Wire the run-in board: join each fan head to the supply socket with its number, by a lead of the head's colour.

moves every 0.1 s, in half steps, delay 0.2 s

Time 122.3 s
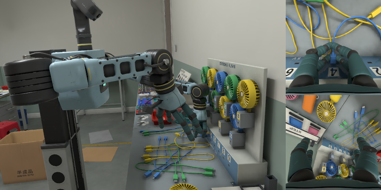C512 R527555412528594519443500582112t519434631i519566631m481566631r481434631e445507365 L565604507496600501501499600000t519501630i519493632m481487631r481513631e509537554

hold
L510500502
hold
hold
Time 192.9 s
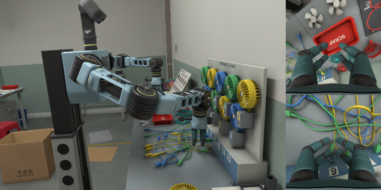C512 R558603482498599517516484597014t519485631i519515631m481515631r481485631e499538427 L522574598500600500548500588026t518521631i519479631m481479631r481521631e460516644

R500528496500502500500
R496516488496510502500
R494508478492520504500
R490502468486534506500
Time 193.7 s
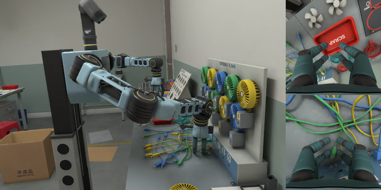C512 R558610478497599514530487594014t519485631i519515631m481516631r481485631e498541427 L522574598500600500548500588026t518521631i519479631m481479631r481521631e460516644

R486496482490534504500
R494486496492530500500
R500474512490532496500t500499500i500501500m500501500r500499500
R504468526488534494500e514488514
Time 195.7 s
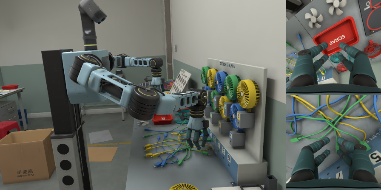C512 R556604479500600500572500569016t519484631i519516631m481517631r481483631e500539428 L522574598500600500548500588026t518521631i519479631m481479631r481521631e460516644

hold
hold
hold
hold
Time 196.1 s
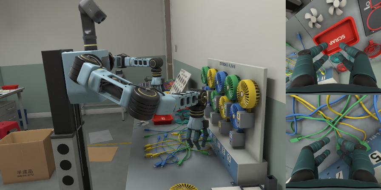C512 R556604479500600500572500569016t519484631i519516631m481517631r481483631e500539428 L522574598500600500548500588026t518521631i519479631m481479631r481521631e460516644

R506504506502496502500t500501500i500499500m500499500r500501500
R514510510504492504500
R516518510506492504500
R510524506506494504500m500499500
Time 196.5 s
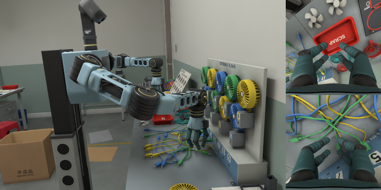C512 R556604479500600500572500570016t519484631i519516631m481517631r481483631e500539428 L522574598500600500548500588026t518521631i519479631m481479631r481521631e460516644

R504526502
R498526498
R494518494502498502500
R490512490500496500500
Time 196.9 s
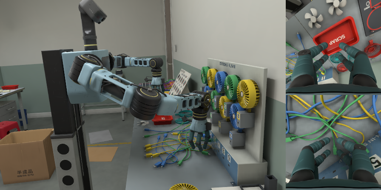C512 R559607480497600503569500572015t519485631i519516631m481516631r481484631e501540431 L522574598500600500548500588026t518521631i519479631m481479631r481521631e460516644

R488506486500494500500
R486504486500494500500
R488508488
R492510492t500505500i500495500r500505500
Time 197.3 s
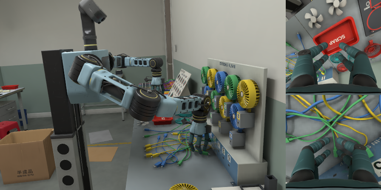C512 R558609480497600503568500574015t519485631i519516631m481516631r481484631e500541431 L522574598500600500548500588026t518521631i519479631m481479631r481521631e460516644

R494514494
R496516494t500505500m500499500
R496514496t500505500i500495500m500499500r500505500
Rt500505500i500495500m500501500r500505500
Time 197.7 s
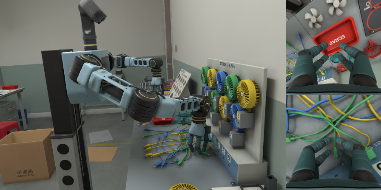C512 R557610479497600503566499575008t519488631i519513631m481517631r481487631e499541430 L522574598500600500548500588026t518521631i519479631m481479631r481521631e460516644

Rt500505500m500501500
Rt500505500i500495500r500499500
R500504502t500505500i500495500
Rt500506500i500494500
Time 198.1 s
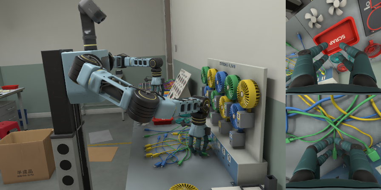C512 R557611478497600503567500575000t519493631i519508631m481517631r481491631e499541430 L522574598500600500548500588026t518521631i519479631m481479631r481521631e461516644

Ri500493499r500499500
Rt500509495i500487494m500490497r500510496
Rt500523486i500468479m500470485r500530483
Rt500533475i500455460m500457469r500542466
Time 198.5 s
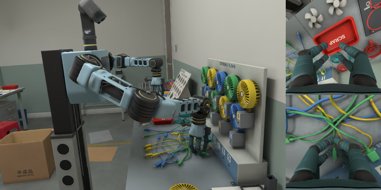C512 R557611478497600503567500575000t519495633i519508633m481517631r481489631e499541430 L522574598500600500548500588026t518521631i519479631m481479631r481521631e461516644

R498502498t500535472i500453454m500455463r500544461
hold
Rt499533474i500454455m500456464r500542462
Rt499523482i500462469m500463475r500534474
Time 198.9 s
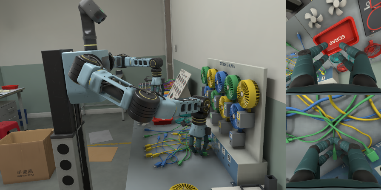C512 R557611478496600503567500575000t519498631i519507632m481514630r481493630e500541430 L522574598500600500548500588026t518521631i519479631m481479631r481521631e460516644

Rt500503495i500487490m500483493r500512493
Rt500488500i500507498m500501500r500493501
Rt500487501i500511499m500503501r500490501
Ri500513501r500490501
Ri500508501m500503501r500492501
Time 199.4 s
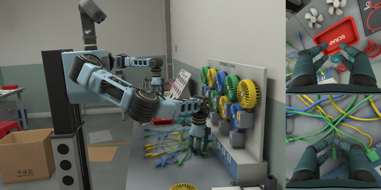C512 R557611478497600503567500575000t519492630i519508630m481514630r481489630e499542430 L522574598500600500548500588026t518521631i519479631m481479631r481521631e460516644

Ri500503501m500504501r500493501
hold
hold
Rm500504501
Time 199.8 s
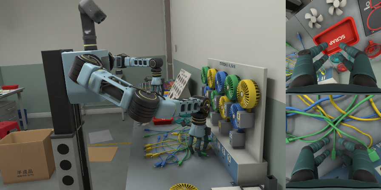C512 R557611478497600503567500575017t519484631i519517631m481515631r481483631e499541430 L522574598500600500548500588026t518521631i519479631m481479631r481521631e460516644

hold
R498500498r500498501
R502500498498498498500r500499501
R504502496496498496500m500503501
R504504496494500494500m500502501r500500501
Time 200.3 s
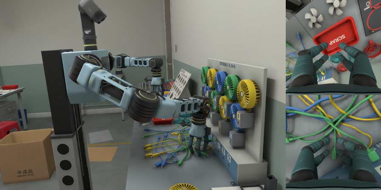C512 R557611478497600503566500575017t519484631i519517631m481517631r481481631e499541430 L522574598500600500548500588026t518521631i519479631m481479631r481521631e461516644

R502506498494500492500t500505500i500495500m500496501r500504501
Rm500495500r500505500
Rt500505500i500494500m500494500r500506500
R498508498t500505500i500494500m500493499r500507499
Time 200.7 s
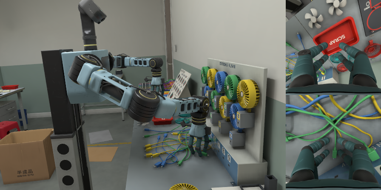C512 R558611478499600500566500575016t519484631i519516631m481518631r481481632e500541430 L522574598500600500548500588026t518521631i519479631m481479631r481521631e461516644

R498506498t500505500i500495500m500494500r500507500
Rt500505500i500495500m500494500r500506500
Rt500505500i500495500m500500499r500501500
Rt500506500i500494500m500500499
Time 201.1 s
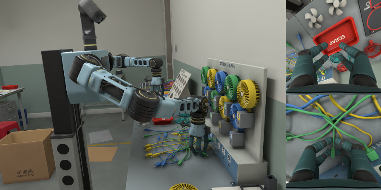C512 R558611478501600499566500575003t519491631i519510631m481512632r481486632e500541430 L522574598500600500548500588026t518521631i519479631m481479631r481521631e461516644

Rt500507499i500493499
Rt500509496i500487494m500486495r500514495
Rt500522486i500467479m500466481r500534481
Rt500533475i500455460m500454463r500546463
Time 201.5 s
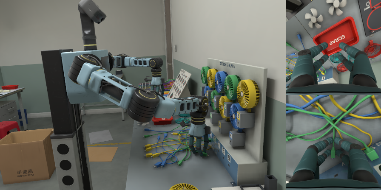C512 R558611478501600500566500575001t519493633i519510633m481513632r481486632e500541430 L522574598500600500548500588026t518521631i519479631m481479631r481521631e461516644

Rt500535473i500453455m500453458r500547458
hold
Ri500454456
hold
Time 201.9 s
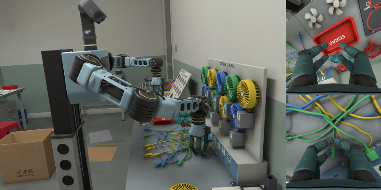C512 R558611478500600500566500575000t518493632i519508632m481510631r481489632e500541430 L522574598500600500548500588026t518521631i519479631m481479631r481521631e461516644

R498502498
R498494498
R496474498
R494452502498494498500
R488426510500478500500
R482410522500458500500
R476402542500436502500e518460500
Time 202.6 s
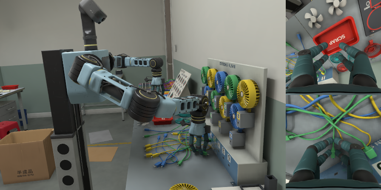C512 R558609478501600499566500575000t518493632i519508632m481510631r481489632e500540429 L522574598500600500548500588026t518521631i519479631m481479631r481521631e460516644

R475402560500420502500e524458514
R479406576500416502500e532460532
R485412590500422500500e536466550
R495420602500438500500e541468568
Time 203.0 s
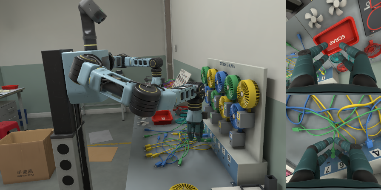C512 R555595483501600500542500591000t519493632i519508632m481510631r481489632e501535428 L522574598500600500548500588026t518521631i519479631m481479631r481521631e460516644

R503430606500452498500e541468580
R515452596500468498500
R527476578500480496500
R538504550
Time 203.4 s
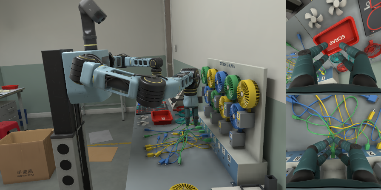C512 R554582498501600500506500600000t519493632i519508632m481510631r481489632e507530437 L522574598500600500548500588026t518521631i519479631m481479631r481521631e460516644

R544522526
R540526510
R530524502
R518516500
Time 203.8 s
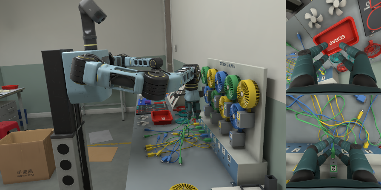C512 R559581508502600499497501600000t519493632i519508632m481510631r481489632e511528448 L522574598500600500548500588026t518521631i519479631m481479631r481521631e460516644

R510508498
hold
hold
hold
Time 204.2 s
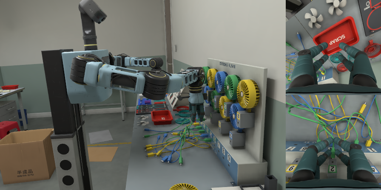C512 R563584509502600500497501600000t519493632i519508631m481510631r481489632e511528451 L522574598500600500548500588026t518521631i519479631m481479631r481521631e460516644

hold
hold
hold
R506500498500502498500
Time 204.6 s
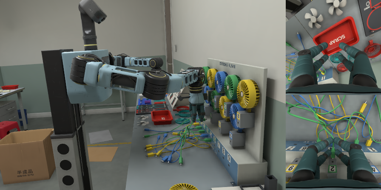C512 R563584509503600500497501600000t518493632i519508631m481510631r481489632e511528451 L522574598500600500548500588026t518521631i519479631m481479631r481521631e460516644

R514500498
R520502498
R522504498
R520506498
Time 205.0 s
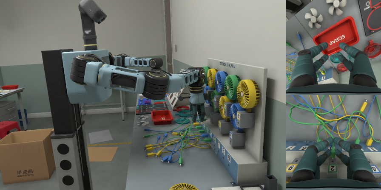C512 R564584509503600499498501600000t518493632i519508631m481510631r481489632e511528452 L522574598500600500548500588026t518521631i519479631m481479631r481521631e460516644

R518506498
R518504496
R518502498502500498500
R514500498
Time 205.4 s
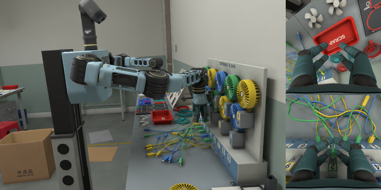C512 R568585509503600499498501600000t518493632i519507631m481510631r481489632e511528455 L522574598500600500548500588026t518521631i519479631m481479631r481521631e460516644

hold
hold
hold
Rt500532476i500457459
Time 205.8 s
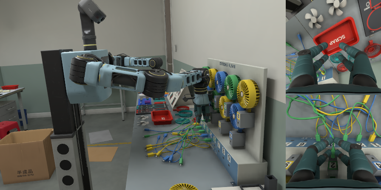C512 R569585509503600500498500600000t519493632i519507631m481510631r481489632e512528457 L521574598500600500548500588026t518521631i519479631m481479631r481521631e461516644

hold
hold
R508498498
R510496498
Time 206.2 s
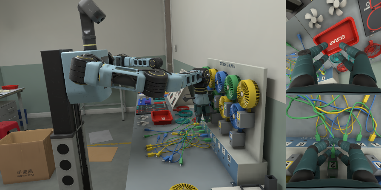C512 R570585509504600500498500600000t518496630i519505630m481510631r481489632e512528457 L521574598500600500548500588026t518521631i519479631m481479631r481521631e461516644

R512494498
R514494498
R512498498
R508500498
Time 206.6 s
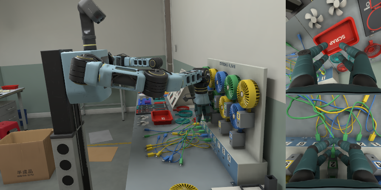C512 R570585509504600500498500600000t518496630i519505630m481510631r481489632e512527457 L521574598500600500548500588026t518521631i519479631m481479631r481521631e461516644

R508504498
R508506498
R508508498
R508508498
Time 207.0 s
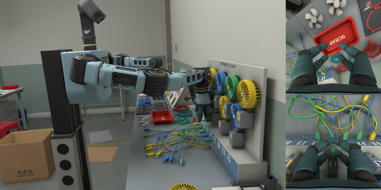C512 R571585509503600500498500600000t518496630i519505630m481509631r481489632e512527458 L521574598500600500548500588026t518521631i519479631m481479631r481521631e461516644

hold
R508506498
R508502498
R508500498
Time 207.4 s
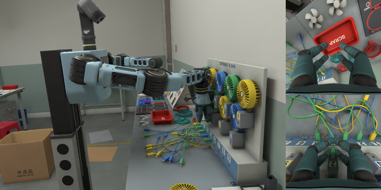C512 R571585509504600500498500600000t518496630i519505630m481509631r481489632e512527458 L521574598500600500548500588026t518521631i519479631m481479631r481521631e461516644

hold
R508500498
hold
hold
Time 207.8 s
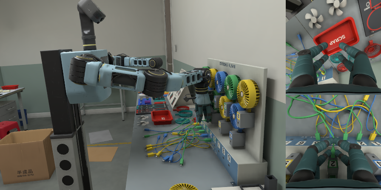C512 R571585509504600500498500600000t518496630i519505630m481509631r481489632e512527458 L521574598500600500548500588026t518521631i519479631m481479631r481521631e461516644

R506504498
hold
R508506498
R510506498
hold
R510502498
R510500498
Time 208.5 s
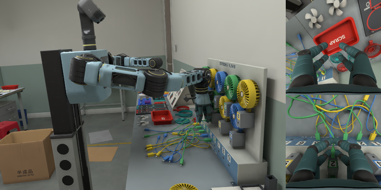C512 R571585509504600500498500600000t518496630i519505630m481509631r481489632e512527458 L521574598500600500548500588026t518521631i519479631m481479631r481521631e461516644

R510496498
R510496498
R510494498
R510496498
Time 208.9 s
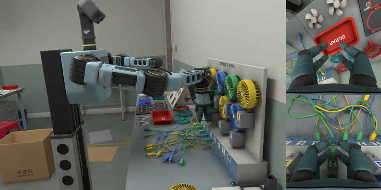C512 R571585509504600500498500600000t518496630i519505630m481509631r481489632e512527459 L521574598500600500548500588026t518521631i519479631m481479631r481521631e461516644

hold
R510500498
R510502498
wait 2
R502500498
R494500498
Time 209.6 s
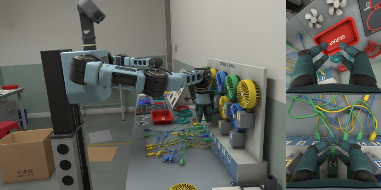C512 R571585509503600500498500600000t518496630i519505630m481509631r481489632e512527459 L521574598500600500548500588026t518521631i519479631m481479631r481521631e461516644

R492500498
hold
hold
hold
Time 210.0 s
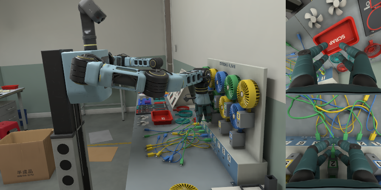C512 R571585509504600500498500600000t518496630i519505630m481509631r481489632e512528457 L522574598500600500548500588026t518521631i519479631m481479631r481521631e461516644

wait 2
R498500498t500528479i500460464m500457464r500544463
R500500498t500513490i500477483m500473483r500528482
Rt500494499i500502498m500498497r500503497
Rt500487501i500513501m500508500r500493499
Rt500487502i500515502m500509500r500493500
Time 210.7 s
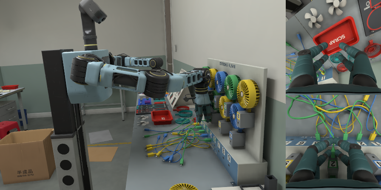C512 R571585509504600500498500600000t518495630i519505630m481510631r481489632e512528457 L522574598500600500548500588026t518521631i519479631m481479631r481521631e460516644

Rt500490501i500515502m500509500r500493500
Rt500497500i500508501m500504500r500497500
R498496498i500501500m500501500
R496492498m500499500r500501500
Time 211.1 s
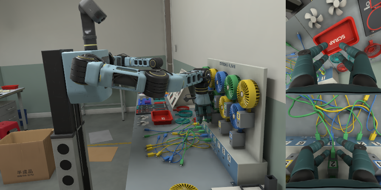C512 R571585509504600500498500600020t518481631i519517631m481518631r481482631e512528457 L522574598500600500548500588026t518521631i519479631m481479631r481521631e460516644

R492488498t500501500
R482478498
R468470498500504500500t500499500m500501500r500499500
R442462495500518502500t500499500r500499500
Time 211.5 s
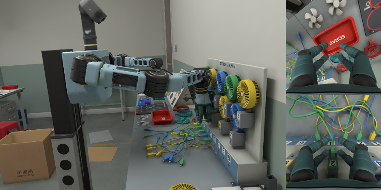C512 R571585509504600500498500600021t518481631i519519631m481519631r481481631e512528457 L522574598500600500548500588026t518521631i519479631m481479631r481521631e460516644

R416462491500536502500e491500438
R388468483500566504500
R368478475500594506500
R370492463502618506500
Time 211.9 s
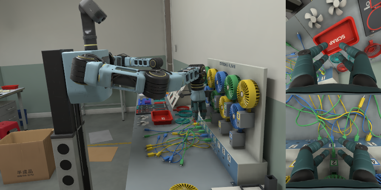C512 R564580508504600500506500600022t518481631i519519631m481519631r481481631e511527450 L522574598500600500548500588026t518521631i519479631m481479631r481521631e460516644

R384506453502632506500
R413520441502638504500
R439532433502642504500e455536432
R459540426502644502500e453532434
